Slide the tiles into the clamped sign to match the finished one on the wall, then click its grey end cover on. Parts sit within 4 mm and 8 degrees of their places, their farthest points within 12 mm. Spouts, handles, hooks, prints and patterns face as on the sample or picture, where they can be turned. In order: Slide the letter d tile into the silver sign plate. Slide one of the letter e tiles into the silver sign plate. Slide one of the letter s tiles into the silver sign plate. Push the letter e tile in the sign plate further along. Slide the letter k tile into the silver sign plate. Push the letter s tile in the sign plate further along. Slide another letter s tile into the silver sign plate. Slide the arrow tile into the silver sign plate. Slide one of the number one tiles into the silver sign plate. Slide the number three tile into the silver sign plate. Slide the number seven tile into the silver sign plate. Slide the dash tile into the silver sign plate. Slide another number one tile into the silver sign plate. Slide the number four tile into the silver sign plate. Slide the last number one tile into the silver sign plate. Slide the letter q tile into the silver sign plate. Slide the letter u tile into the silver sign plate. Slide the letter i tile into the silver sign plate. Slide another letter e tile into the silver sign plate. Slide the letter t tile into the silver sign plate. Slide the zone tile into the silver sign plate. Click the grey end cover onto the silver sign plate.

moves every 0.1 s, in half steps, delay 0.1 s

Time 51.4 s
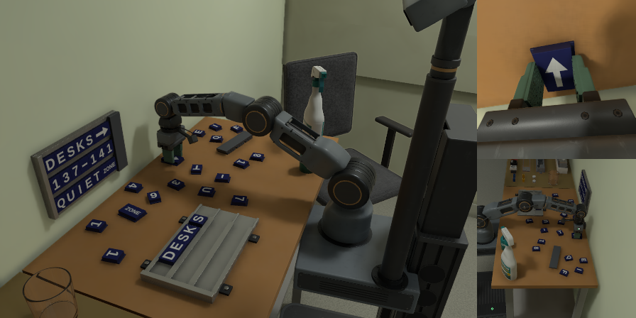C530 R442670551500600500457500410040e516613511

R504468494500496500500
R507466485500490500500
R519472457500474500500
R533478431500456500500
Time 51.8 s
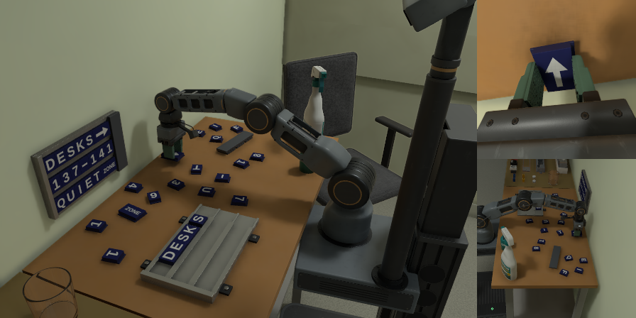C530 R443665549500600500460500408040e517610510

R548484405502438499500
R555494390500428500500
R558498381500424500500
R560500378499422498500
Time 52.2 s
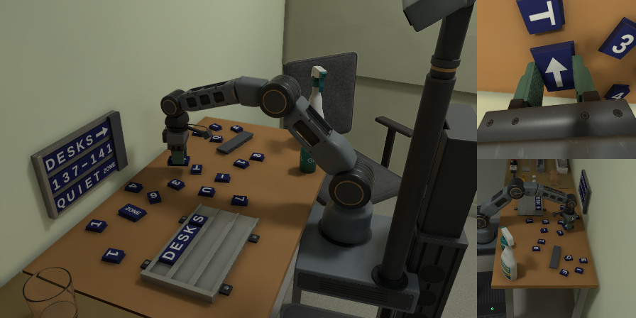C530 R452661530499600500502500400040e528592499

R561500377499422498500
R560500380499422498500
R560498380500422500500
R559500382500424500500
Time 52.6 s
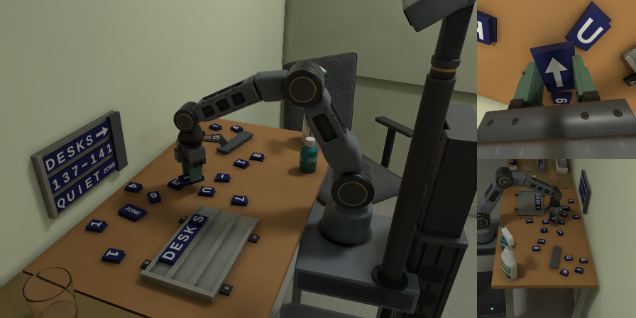C530 R465662504500600500558501418040e541580487

R551506398499434498500
R541512416499448498500
R524514447497468499500
R512514475497484499500
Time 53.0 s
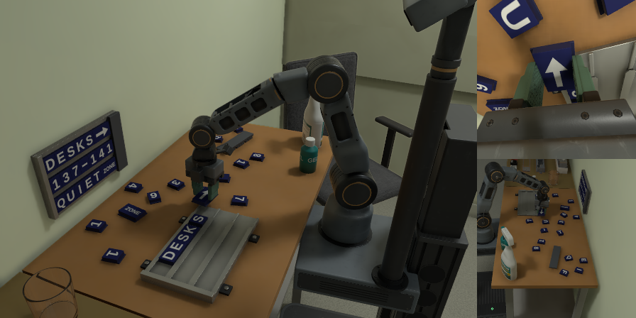C530 R477663482499600501590501456040e552575479

R503512490
R501510497500498500500
R500504500
hold
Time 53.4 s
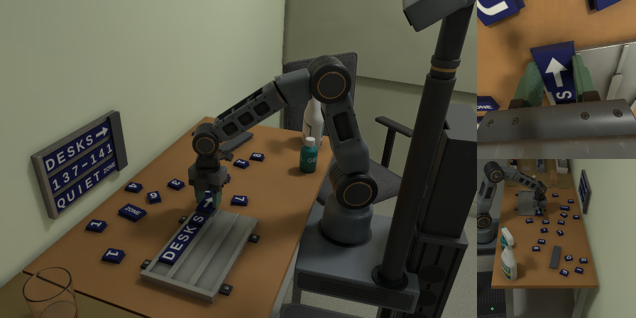C530 R478666478500600500593500463040e552575478

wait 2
R500502500
R501508502
R501510502502500499500
R498508501
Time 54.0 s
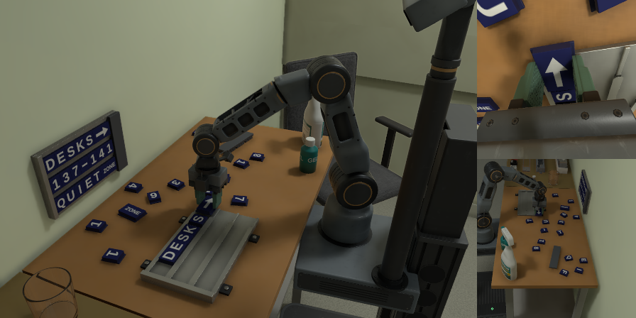C530 R478666478500600500593500463040e552575478

R500508500
R500506500
R499504496
R495502491
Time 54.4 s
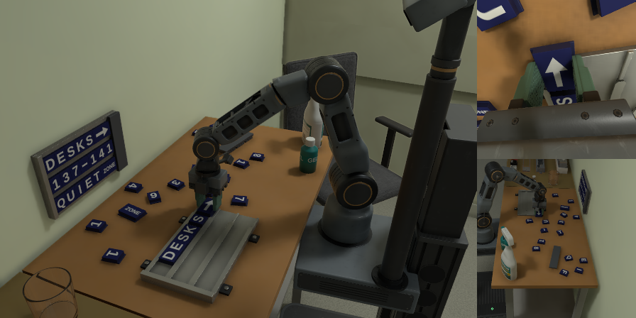C530 R478668478500600500593500463040e551575478

R492500477
R485500463
R481502451
R480502448
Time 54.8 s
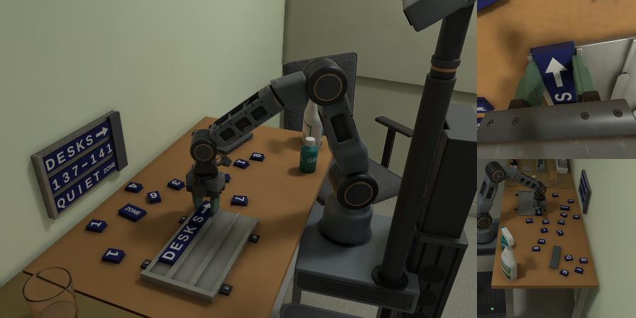C530 R476668474500600501593500463040e549576477

R481502450
R482502455
R490502472
R495502487500500500510
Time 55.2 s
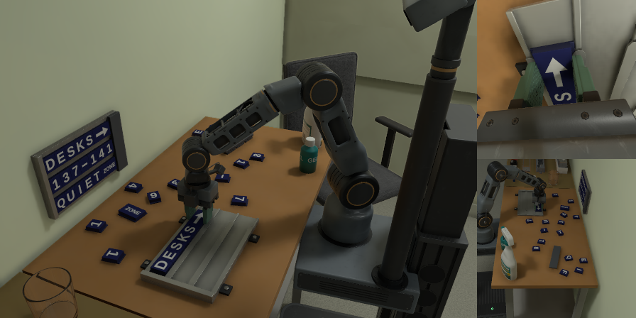C530 R472668463500600501593500463040e545578474

R498502494500500500507
hold
hold
hold
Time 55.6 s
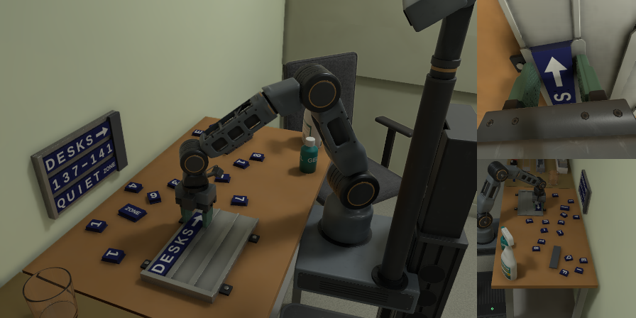C530 R471668461500600500593500463050e544578473

hold
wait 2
R500492500
R500484500
R495478498498504501500
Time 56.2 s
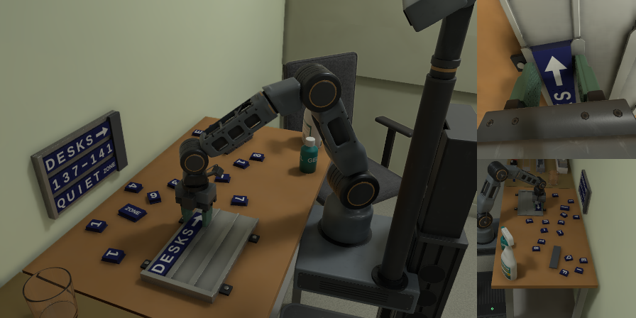C530 R471667461500600501593500463047e544578473

R487478492498512501500
R467482478496528501500
R443484463494546502500
R424492450493564504500
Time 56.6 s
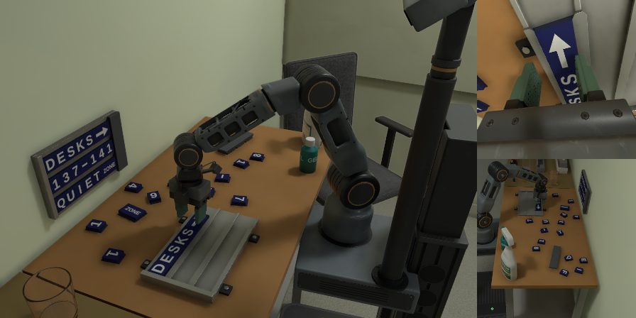C530 R466663458499600498586500449047e543579473

R410498440492578507500
R402498436491584510500
R400498437493584511500
R403500438496582512500
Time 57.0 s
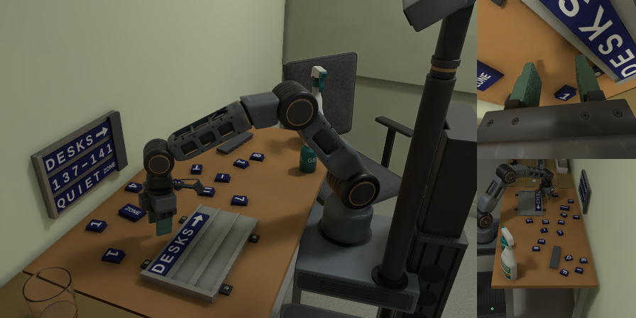C530 R446662445492600496543500410047e530587468

R405502440496580514500
R415506449498572511500
R433508460499558509500
R457512474500536506500
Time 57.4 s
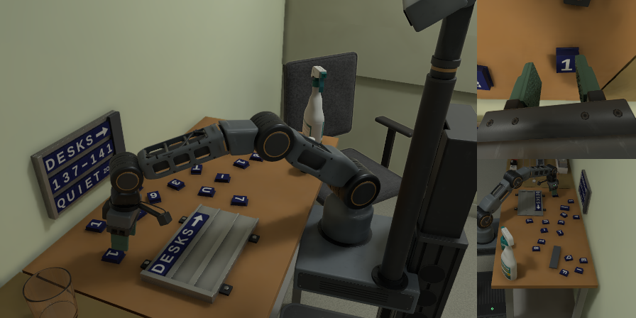C530 R427662434483599502488500401047e516603459

R479514488501518504500
R492510496
R497506499
hold
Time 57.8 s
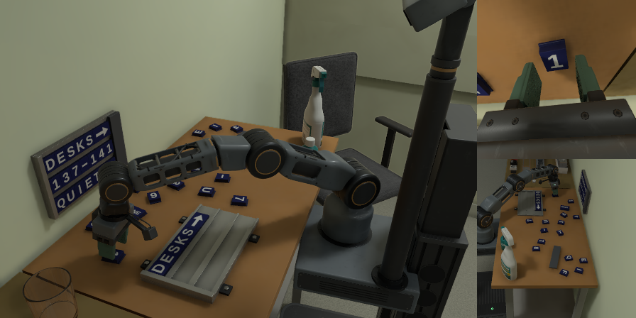C530 R422665431481598505476500403047e511613456

hold
hold
R499504503
R497512503
R493524504
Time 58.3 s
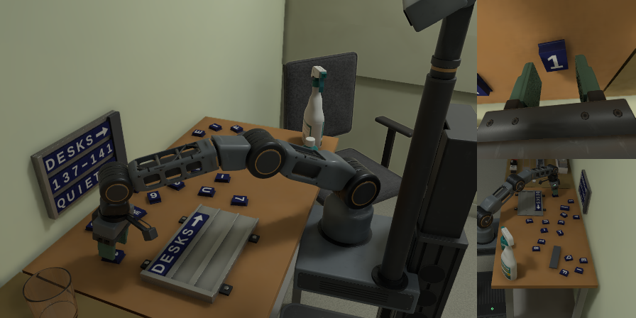C530 R422665431481598505476500403047e511613456

R493530504501500502477
R495524504
R499512503
hold
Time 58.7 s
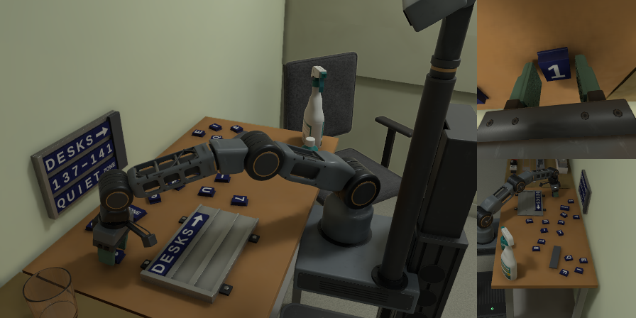C530 R421670432480598505476500403047e510615456

hold
hold
hold
hold
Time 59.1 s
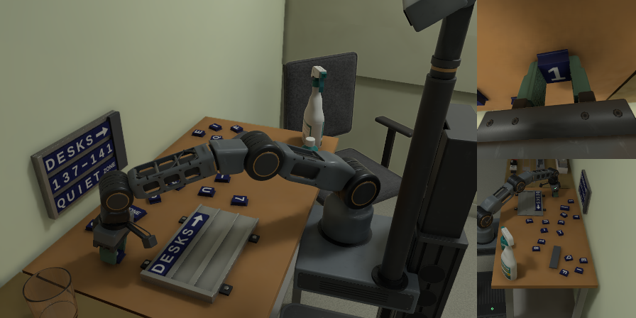C530 R421671432480598505476500403033e510615456

hold
R500488500
R500476500
R503468501500496500500
R508468506500488500500
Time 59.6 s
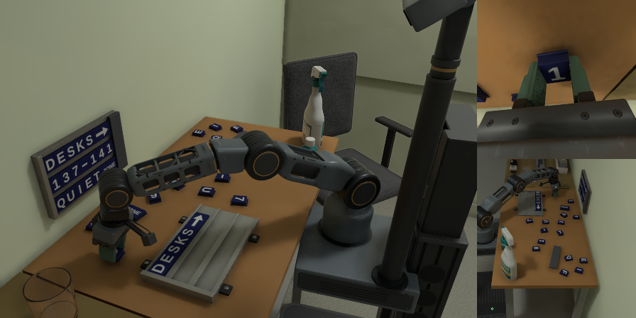C530 R421668432480598505476500403033e510614456

R521472512500472500500
R536478519500454500500
R551486525500436500500
R559494530500424500500
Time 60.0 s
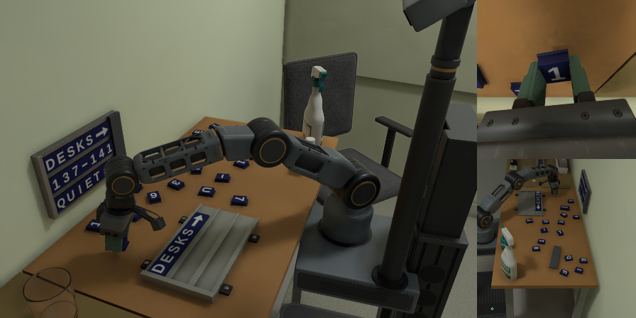C530 R425663434479598501497500400033e515605459

R562498534500418500500
R565500535501418497500
R567500534502418499500
R566500532500416500500
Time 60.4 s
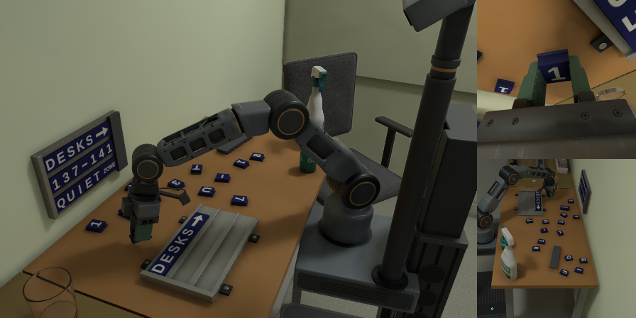C530 R439662441483598489553500415033e526591466

R567500534500416500500
R567500534502416499500
R567500536502416499500
R567500536502416499500
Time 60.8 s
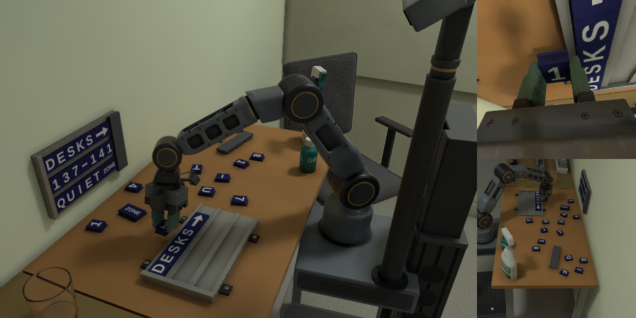C530 R454662448492598481593500463033e535583471

R566500537502416499500
R567498536502414499500
R567498536500416500500
R566500539500416500500
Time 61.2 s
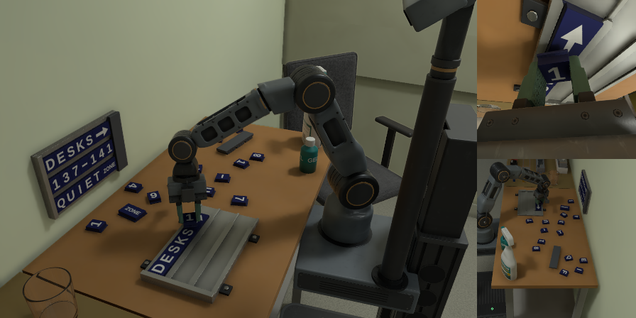C530 R469662456505598481597500526033e542579475

R566500539502416499500
R564502537502420499500
R555506532500430500500
R543510527500442500500
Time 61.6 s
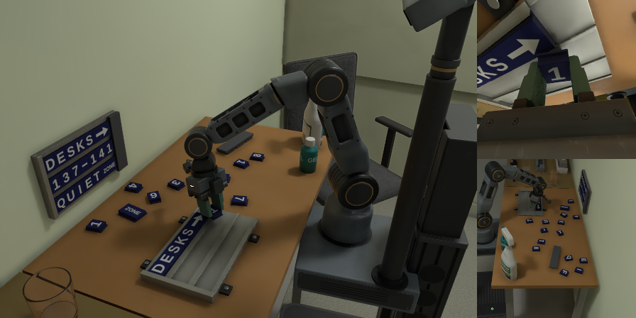C530 R483662464515598487564500577033e550575476

R527514516502462499500
R513516508502482499500
R503512503500494500500
R501506502
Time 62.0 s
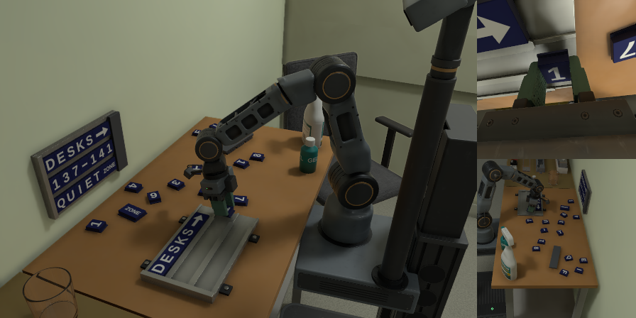C530 R490665468519598493538499593033e553574477

R500502500
hold
hold
R498504501
R497508499
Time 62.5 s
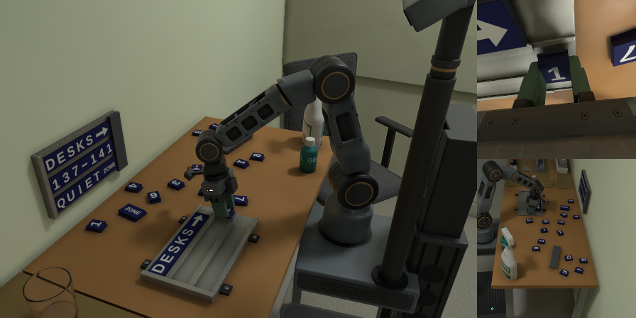C530 R490666468519598493537500593033e553575477

R497510499
R500510500501500502500
R501508502
R500506500
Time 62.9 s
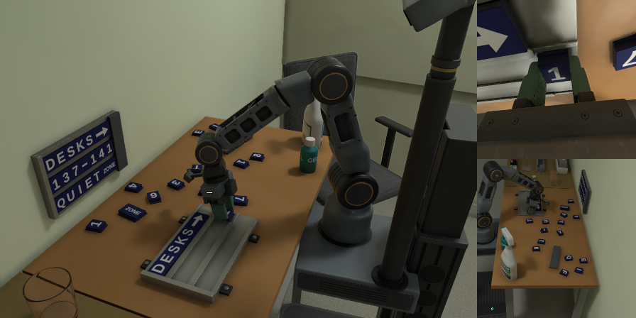C530 R490668468518598493537500593033e552575477

R499504496
R496504489
R489500474
R485500463
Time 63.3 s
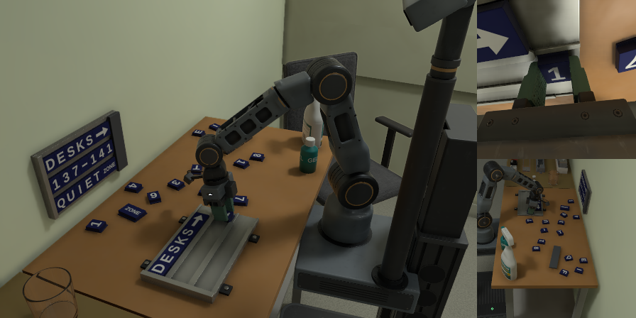C530 R490669467518598493537500593033e551575476

R482500455
R484500459498500501510
R488500470498500501505
R494500483
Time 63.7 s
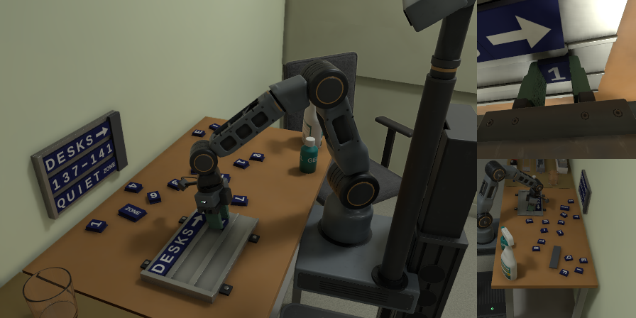C530 R486669459519598493537500593033e548577474

hold
hold
R500500500
hold
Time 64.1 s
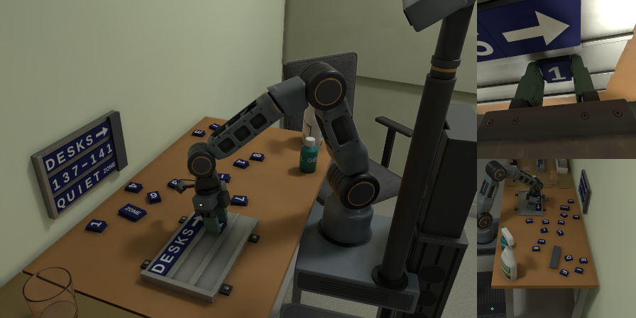C530 R485669457518598493537500593038e547577473

hold
hold
R500490500
R501480502
R496474506
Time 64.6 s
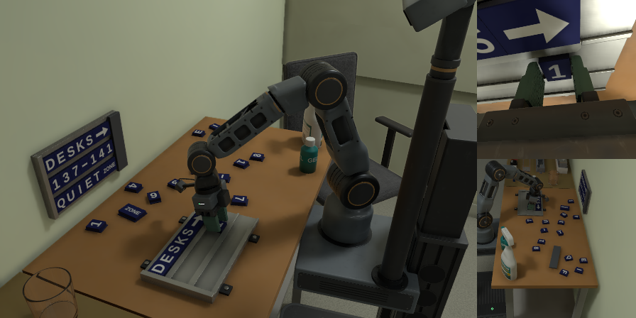C530 R485667457518598492537500593038e548577473

R491474516503502501510
R475478538503506503500
R458482563502508506500
R441492588503510508500
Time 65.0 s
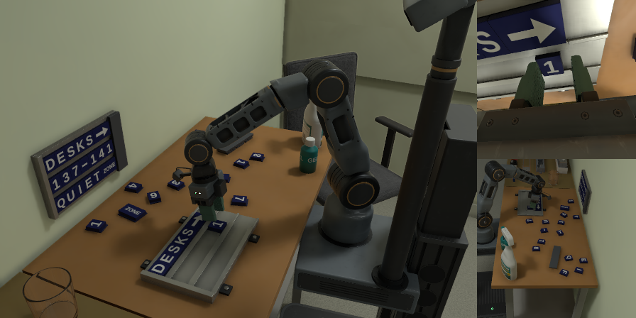C530 R482662462516598493540500592038e549576474

R432500604505514509500
R428502610506514511500
R426504612506514513500
R428504611506514513500
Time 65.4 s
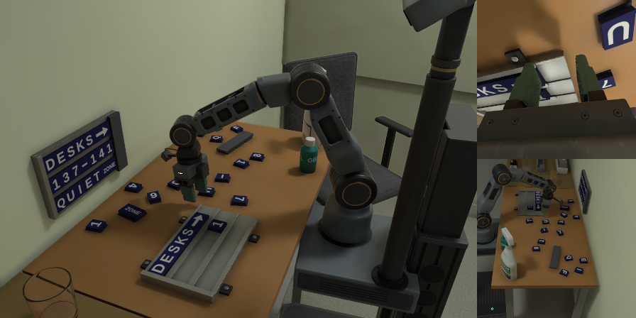C530 R467662484509599495549500587048e541580480

R430504609508514510500
R439508593507512508500
R451512574504510507500
R468514549504506505500
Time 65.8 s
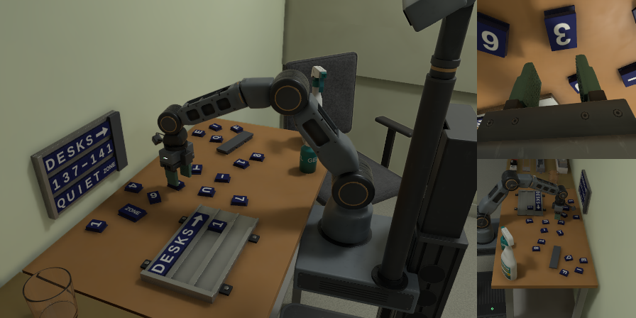C530 R453663506502600499557500582048e531587488

R483514525
R494510506
R498506501501500502500
hold
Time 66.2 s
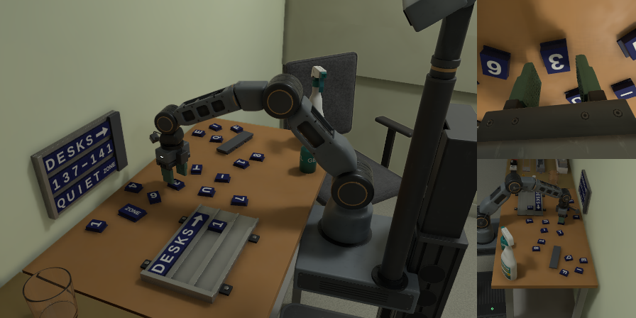C530 R450665511501600500558500581048e527590491

hold
hold
R500506500
R500512500
R500524500500498500500
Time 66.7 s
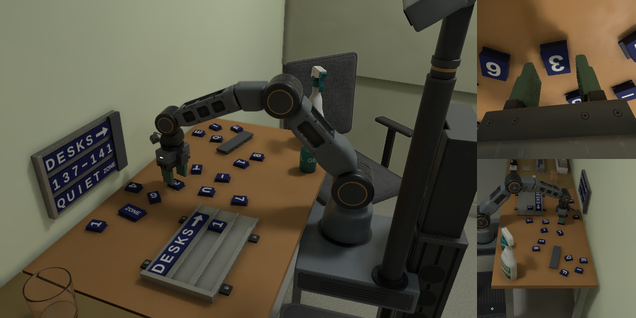C530 R450666511500600500558500581048e527590491

R501530502500498500476
R501524502
R498512501
hold
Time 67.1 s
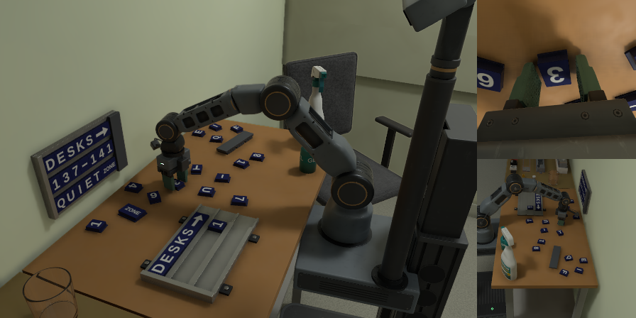C530 R450672511500600500558500582048e526592492

hold
R500500500
hold
hold
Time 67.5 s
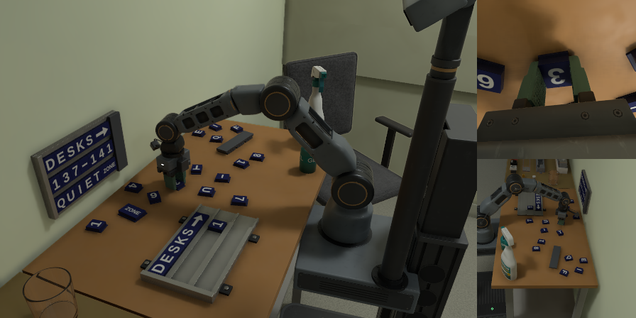C530 R450672511500600500558500582033e525592492

hold
R500488500
R502476499
R504468499501504502500
R504468494500512500500
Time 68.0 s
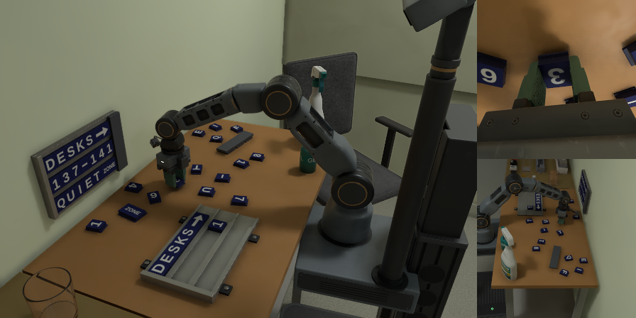C530 R450669511500600500558500581033e526591492

R512474485500528500500
R522478478500544500500
R531488468499562498500
R536496462499574498500
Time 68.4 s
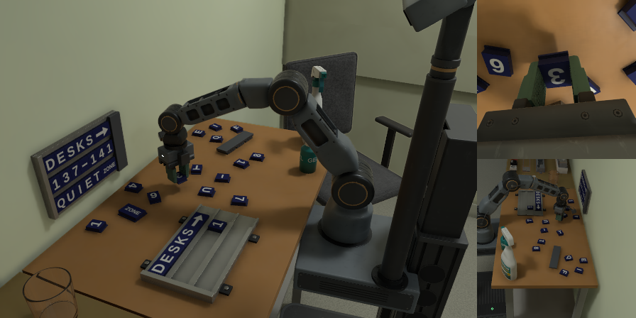C530 R453663507500600500577500564033e530587490

R537500460500578500500
R539498459500580500500
R539498459497580499500
R539500459497582499500
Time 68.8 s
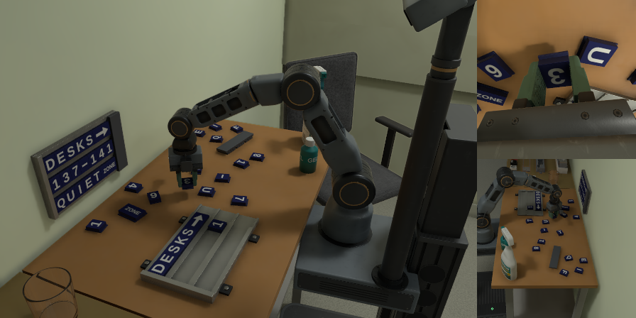C530 R462663499500600501600500510033e537582486

R539500459500582500500
R539500459500580500500
R539498459497580499500
R539498459497582499500
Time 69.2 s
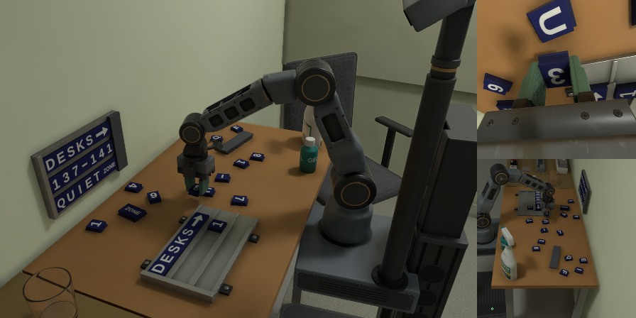C530 R470663490500600500587500451033e545578482

R538500457499582498500
R539500459499580498500
R539500459500580500500
R539500459500582500500
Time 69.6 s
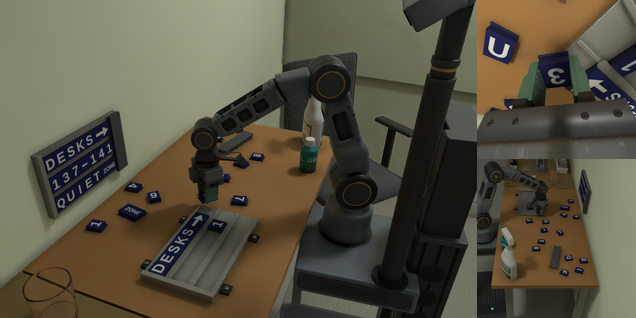C530 R479663481500600500543500410033e552575479

R539500459497582499500
R537500460497578499500
R533504466499568498500
R526510472500554500500
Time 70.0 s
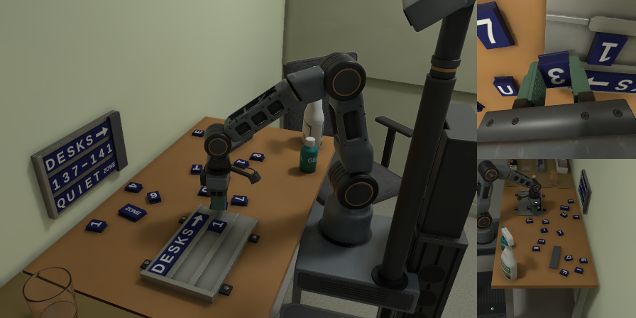C530 R487663472500600500485500401033e559573477

R516516484500536500500
R508516493498518501500
R503512497
R499506498500502500500
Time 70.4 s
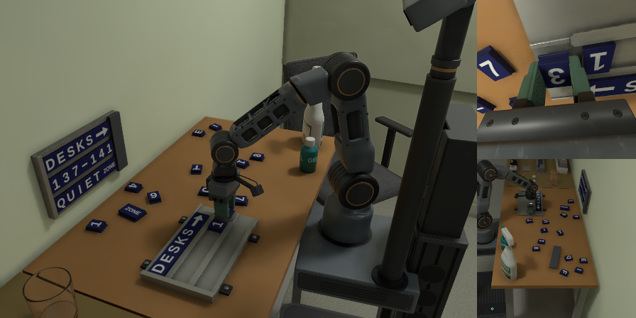C530 R490667468500600500463500407033e561572477

hold
hold
R501500502
hold
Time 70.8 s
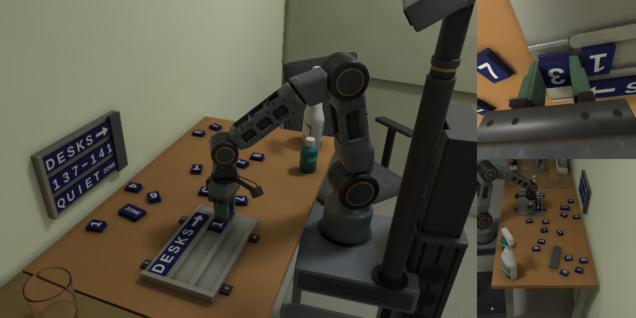C530 R490667468500600500462500407033e561573477

hold
R500504500
R502508499
R502510499
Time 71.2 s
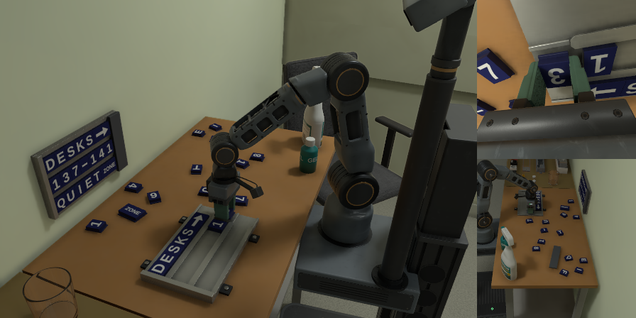C530 R490668468500600500463500407033e561573477

R500510500
R500508500
R500506500
R499504496
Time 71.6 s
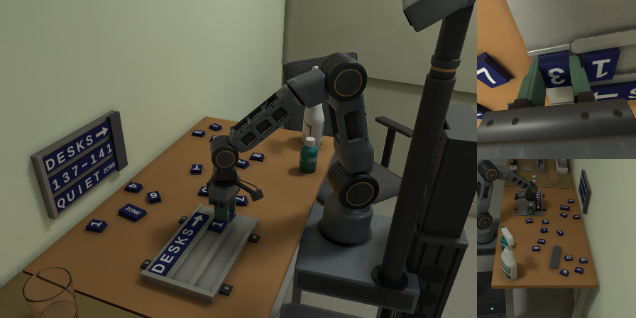C530 R490670468500600500463500407033e560573476

R496502489
R491502474
R484502461
R482502455
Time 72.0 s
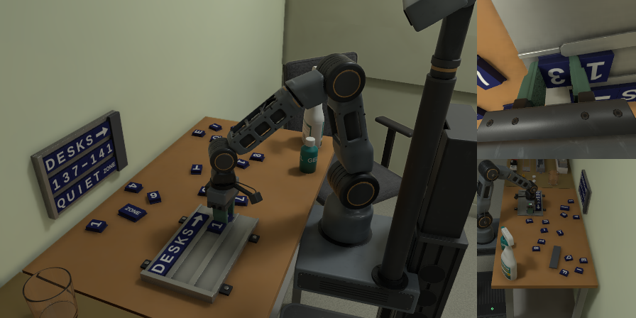C530 R489670465500600500463500407033e558573476

R484502459500500500510
R488502470498500501505
R494502483
R497502492
